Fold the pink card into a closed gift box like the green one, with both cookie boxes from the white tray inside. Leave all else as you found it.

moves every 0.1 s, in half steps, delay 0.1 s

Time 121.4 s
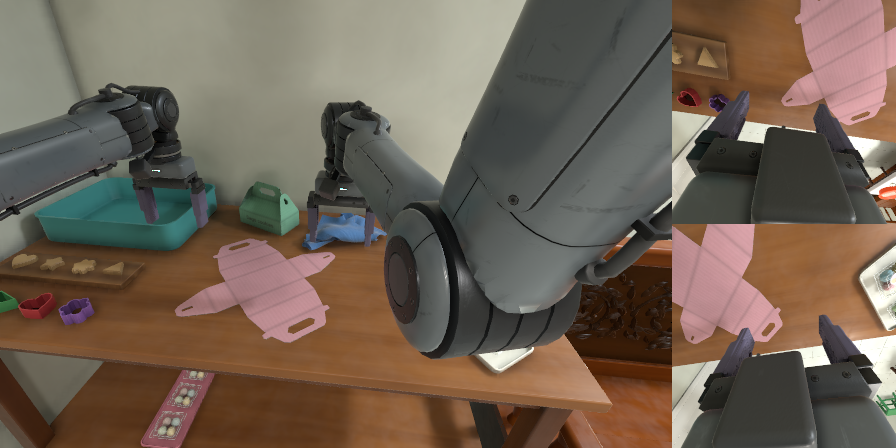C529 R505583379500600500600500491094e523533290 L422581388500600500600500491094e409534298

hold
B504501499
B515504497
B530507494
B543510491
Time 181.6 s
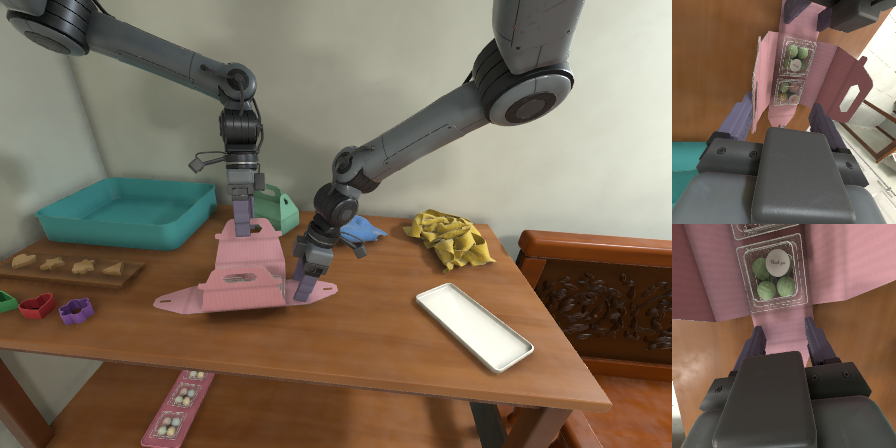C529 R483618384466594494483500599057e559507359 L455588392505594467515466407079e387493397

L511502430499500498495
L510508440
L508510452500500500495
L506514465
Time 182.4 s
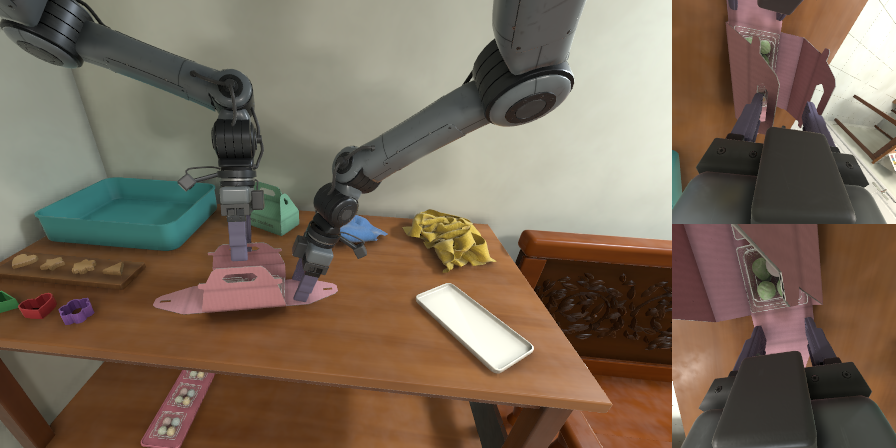C529 R483618384466594494483500599057e559507359 L457591375505594466514466407053e387497394

L496524518
L498518513
L499510507
L499504503
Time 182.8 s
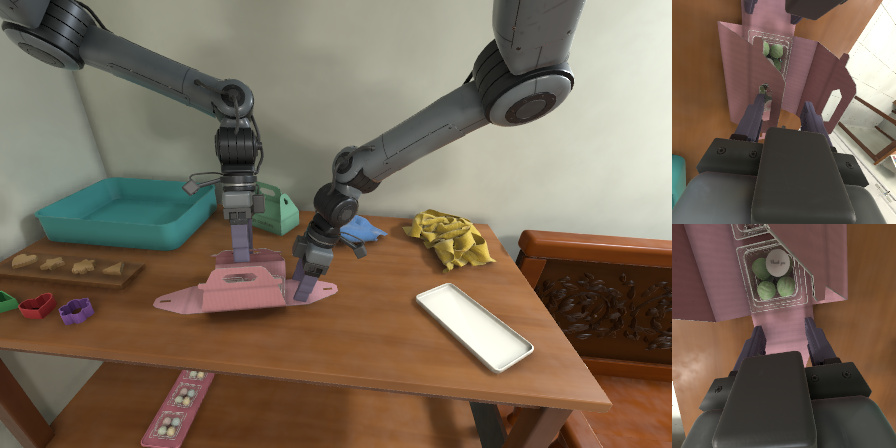C529 R483618384466594494483500599057e559507359 L457595379506594466514466407053e388498394

hold
hold
L501494490
L502486483
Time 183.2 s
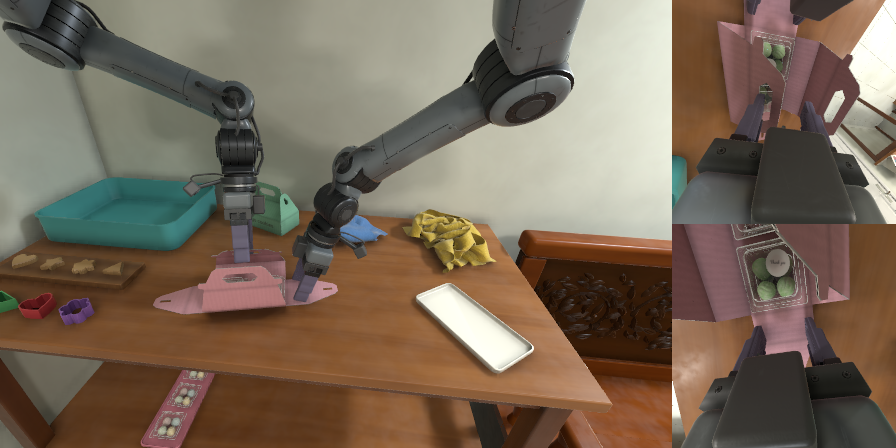C529 R483618384466594494483500599057e559507359 L457595379506594466514466407053e388498394

L503476485
L501468493500500500518
L496470514
L493478536500500500536
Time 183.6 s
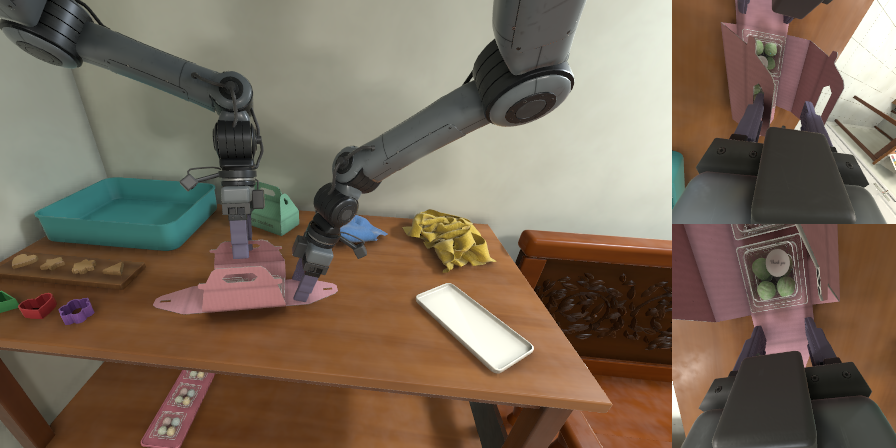C529 R483618384466594494483500599057e559507359 L457590377506594466514466407053e386497394

L492486555497500499500
L488496560496500500540e511470519
L475500541496500500534e496472514
L463500516496500500500
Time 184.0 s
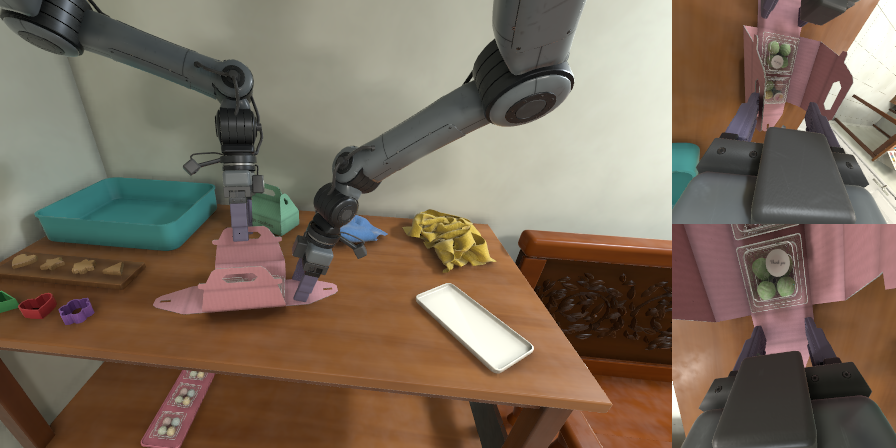C529 R483618384465594494483500599057e559507359 L455587388506593464514464408082e386490398

L470500475493500499500
L489496444493500499500
L505496426493500499500
L511498425492500498500
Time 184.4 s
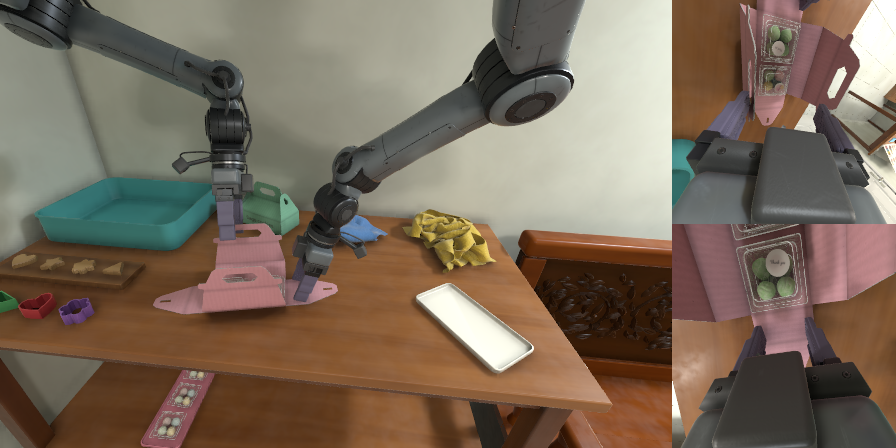C529 R483618384466594494483500599057e559507359 L450586382506591460514460410094e381492395

L511502425
L509506435500500500500
L506514458513500502500
L503520485525500504500
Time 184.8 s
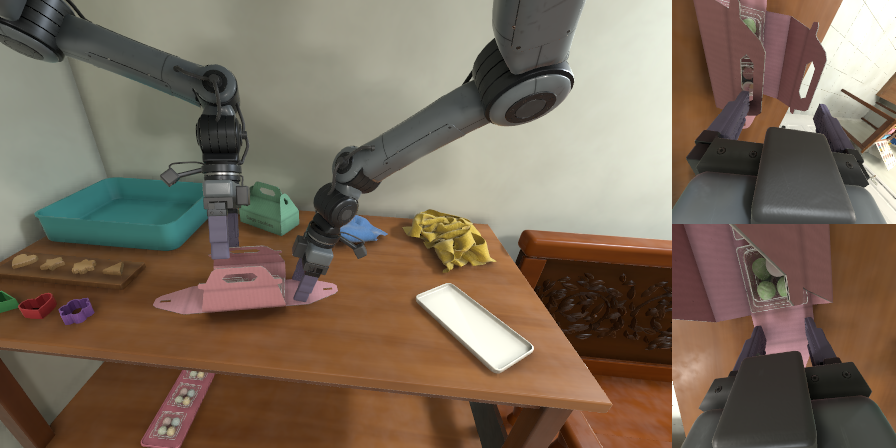C529 R483618384466594494483500599057e559507359 L452587367507591459514459410094e380497392

L497524504531500506500e510502501
L496524518533500506500
L495524532535500506500
L493524541532500505500
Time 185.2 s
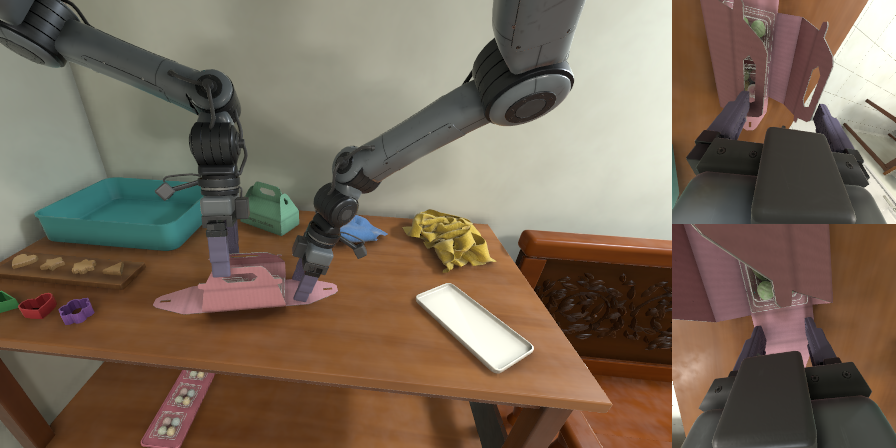C529 R483618384466594494483500599057e559507359 L452591368503598479515479403094e382497393

L493520545525500504500
L492516543518500504490
L494508526510500501490
L497502506504500500490
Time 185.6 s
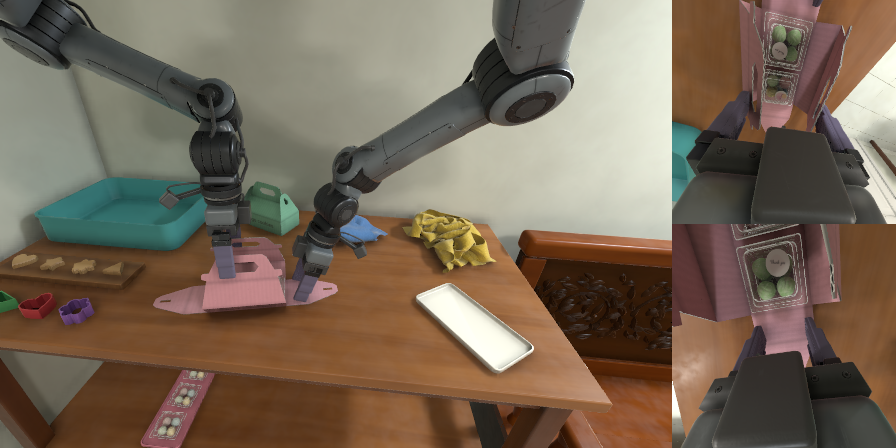C529 R483618384465594494483500599057e559507359 L451596378500600499516499401094e384497393

hold
hold
L499502498497500499490
L500502500498500501490
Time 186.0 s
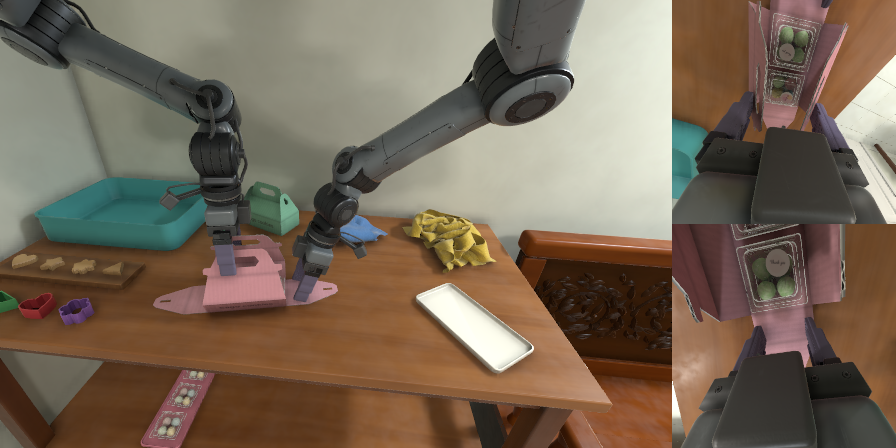C529 R483618384466594494483500599057e559507359 L450596378500600501516501401084e384497393

L500500500500500500490
hold
L499500498500500500490
L499500498500500500490
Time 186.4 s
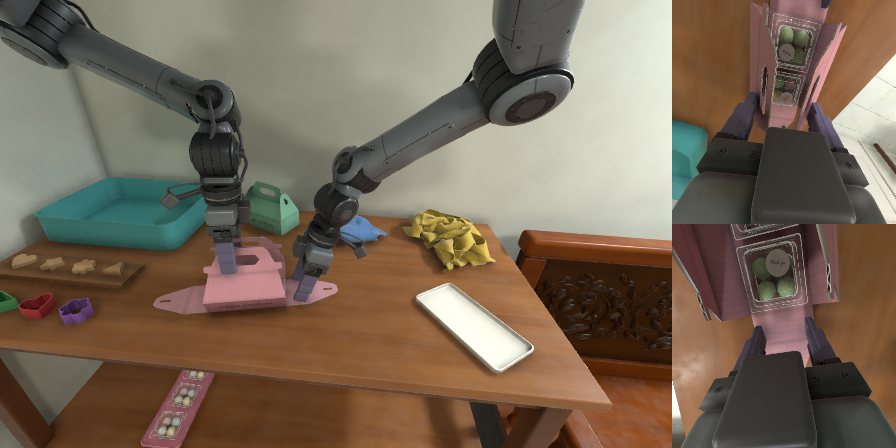C529 R483618384466594494483500599057e559507359 L450596379500600500516500401074e384497393

L499500498500500500490
L499500498500500500490
L501500497500500500490
L500500500500500500490
